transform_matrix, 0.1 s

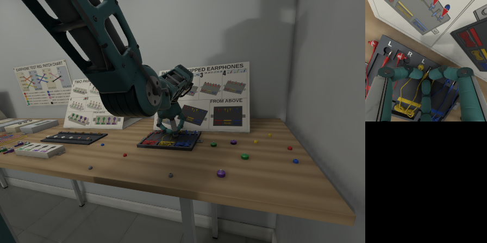R 292 453 10, 13 21 -97, 85 -53 0, 16, tips 0 -17 137, 13 8 135, -14 8 136. Base. Camera 195 -172 255, 20 93 -30, 97 -24 -10
matrix: 0.516 0.847 0.127 0.292 0.821 -0.532 0.209 0.453 0.245 -0.004 -0.969 0.010; gripper: 0.016; thumb: 0.000 -0.017 0.137; index: 0.013 0.008 0.135; middle: -0.014 0.008 0.136
base: 0.000 0.000 0.000

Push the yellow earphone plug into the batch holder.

matrix: 0.518 0.846 0.127 0.294 0.820 -0.533 0.208 0.452 0.244 -0.004 -0.970 0.010; gripper: 0.019; thumb: 0.000 -0.016 0.137; index: 0.017 0.010 0.139
